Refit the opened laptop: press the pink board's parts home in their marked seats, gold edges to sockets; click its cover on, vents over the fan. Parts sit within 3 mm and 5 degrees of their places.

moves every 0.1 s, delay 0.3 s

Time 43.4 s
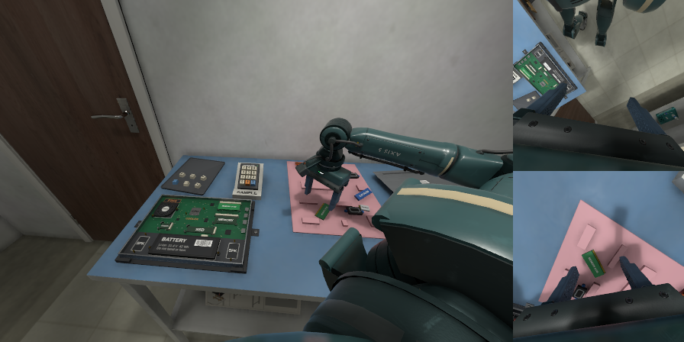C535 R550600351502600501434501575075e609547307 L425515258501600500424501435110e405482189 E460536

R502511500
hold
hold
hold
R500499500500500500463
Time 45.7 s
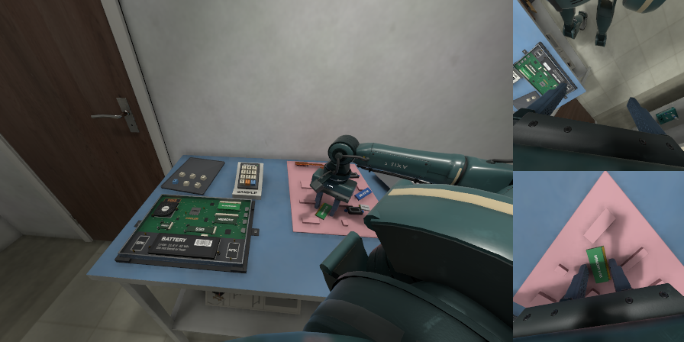C535 R555611351500600499423500563038e612547302 L425515258501600500424501435110e405482189 E460536

hold
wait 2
R499498500
R498490500
R494482499500502500500
R479478497500508500500
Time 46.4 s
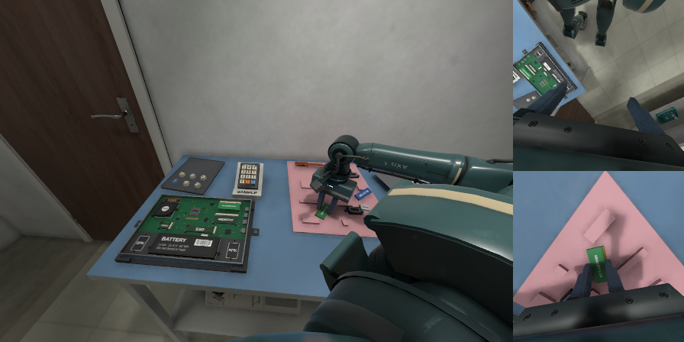C535 R555611351500600499423500563024e612547302 L425515258501600500424501435110e405482189 E460536

R462478495500515500500
R447482493500519499500
R439488491500522500500
R435493490500523500500
R435496490500524500500e453484546
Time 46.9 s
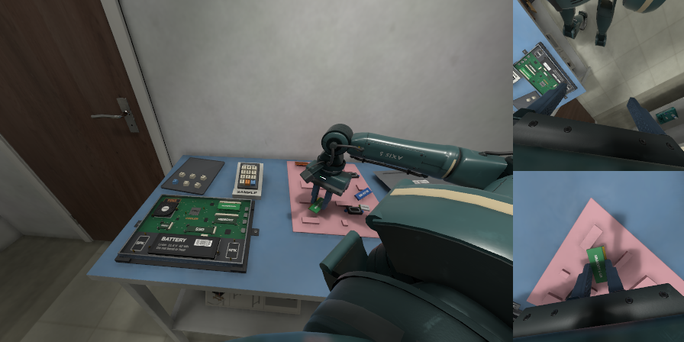C535 R546602350500600499430500572024e609546308 L425515258500600500424501435110e405482189 E460536

R434498491499524500500e447482544
R434500491500523501500e444484538
R435502491500523501500e438488532
R436504491500524501500e438491526 L500500500
R445507493500521501500e444496518
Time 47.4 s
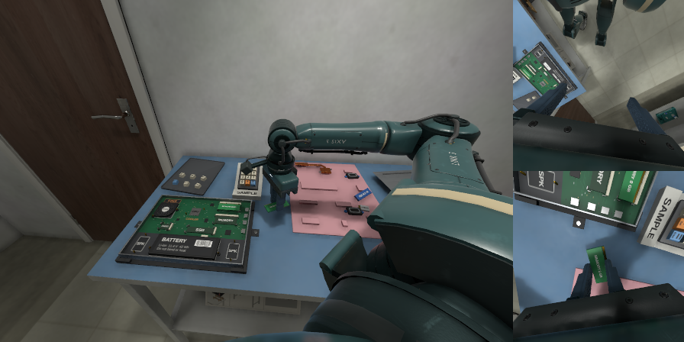C535 R511599344501600499466502594024e586539333 L425515258500600500424501435110e405483189 E460535

R455510494500518501500e455499511
R472513497500511501500
R485513499500505500500
R495509500500502500500
hold
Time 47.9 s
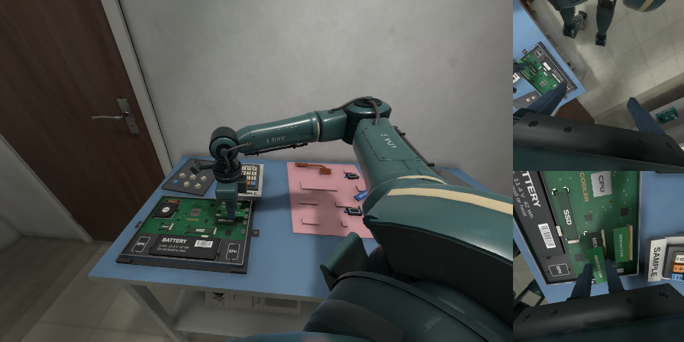C535 R481602339501600499504501600024e556535345 L425516258501600500424501435110e405483189 E460535

hold
R500500500
hold
R500502500499499501500
R501504500
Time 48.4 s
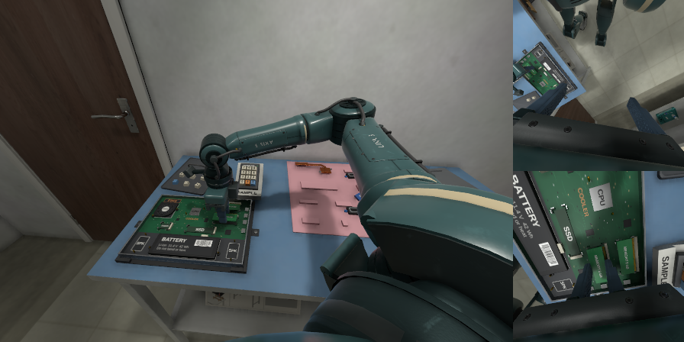C535 R477605339500600499508501600024e551536346 L425515258501600500424501435110e405483189 E460536

R501505500499499500500
R501505500
R500506500
R500506500
R500506500
R500508500
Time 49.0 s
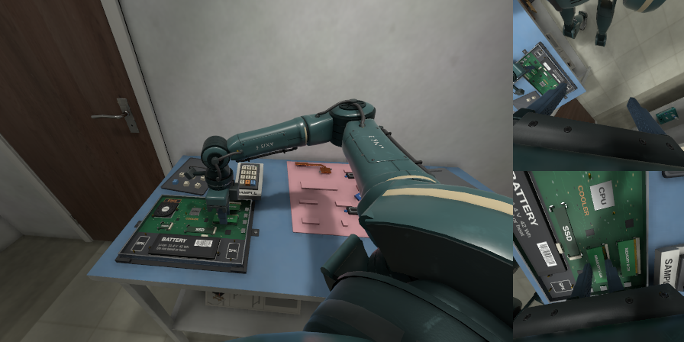C535 R477607339500600497507503600024e552537346 L425515258501600500424501435110e405483189 E460536

R500510500
R500513500
R501515500
R501517500
R501520500
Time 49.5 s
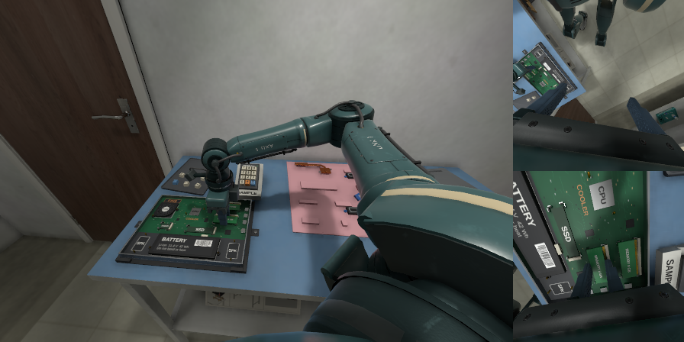C535 R477608339500600498507502600024e551538346 L425515258500600501424501435110e404483189 E460536

R501522500
R501523500
R500501501499500500500
hold
hold
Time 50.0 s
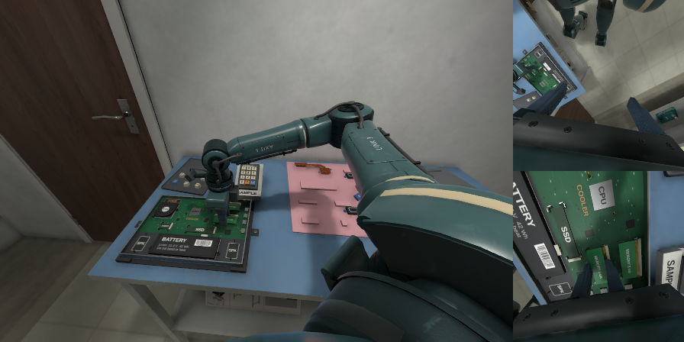C535 R477609340499600498507502600024e551538347 L425515258500600501424501435110e404483190 E460536

R500502500
hold
hold
R500500500
hold
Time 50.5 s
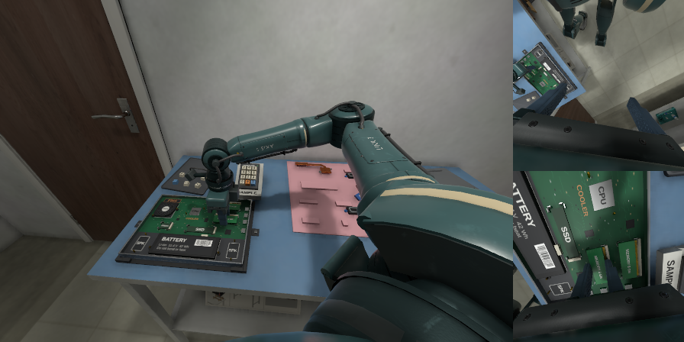C535 R477608339499600498507502600024e551538346 L425515258501600500424501435110e405483189 E460535

hold
hold
R500500501500500500510 L500501500
R500500501500500500507
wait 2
R500499500
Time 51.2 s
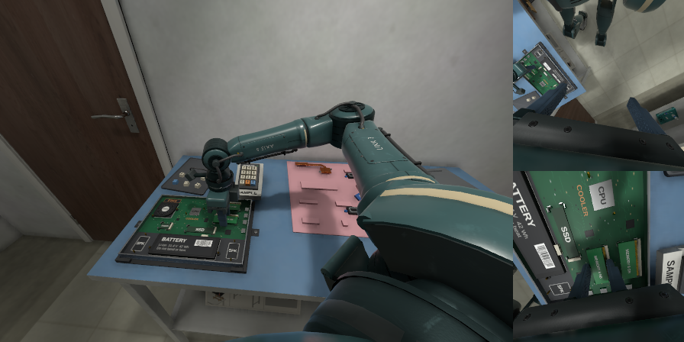C535 R477608339499600498507502600034e552538346 L425515258501600500424501435110e405483189 E460536

R501496499
R501494496
R500496490500500499500
R500499487501500499500
R500500489
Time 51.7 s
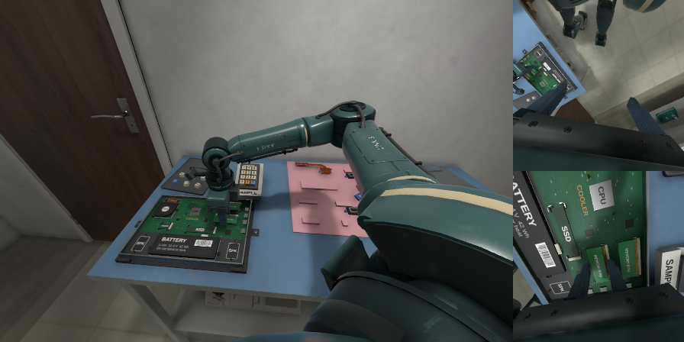C535 R477607339499600498507502600031e552538346 L425515258501600500424501435110e405483189 E460536

R500501493
hold
hold
R500500499
hold
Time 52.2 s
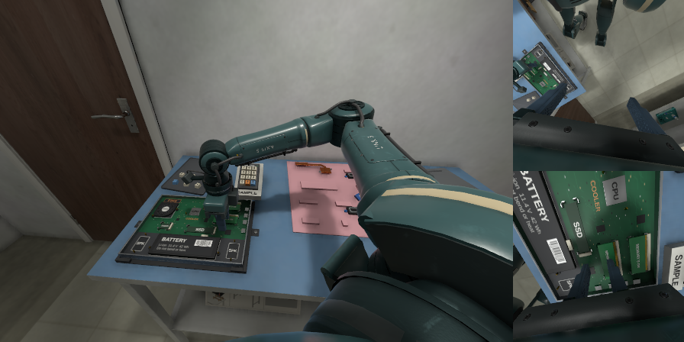C535 R477607334500600499507501600031e551537346 L425515258501600500424501435110e405483189 E460536

R500501500
R499503500501500500500
R499504500
R499505499
R500506500
R500509500
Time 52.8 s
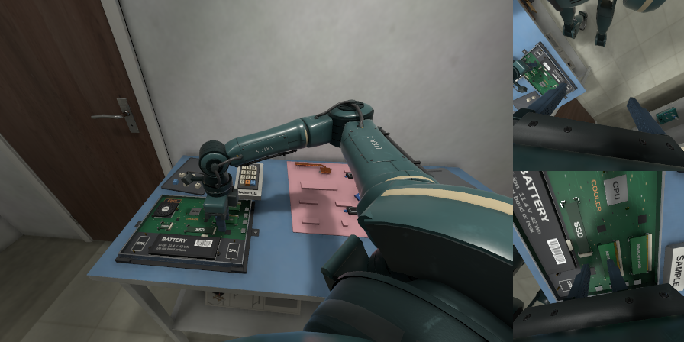C535 R477607334500600499507501600031e551537346 L425515258501600500424501435110e405483189 E460536

R500511500
R500513500
R500516500
R500518500
R500520500
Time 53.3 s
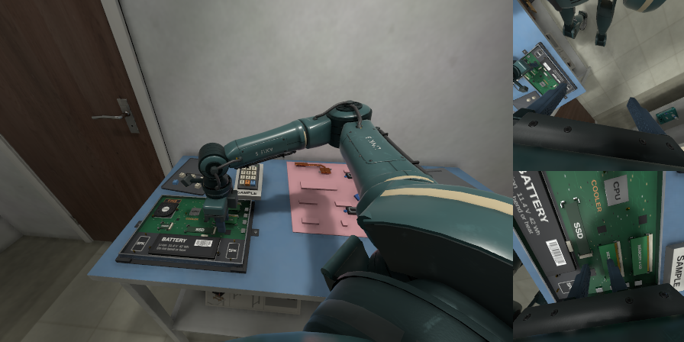C535 R477608334500600501508499600031e550538347 L425515258500600501424501435110e404483189 E460536

R500522500
R499502501499500500500
R499501501498499500500
R499502501 L499500502
hold
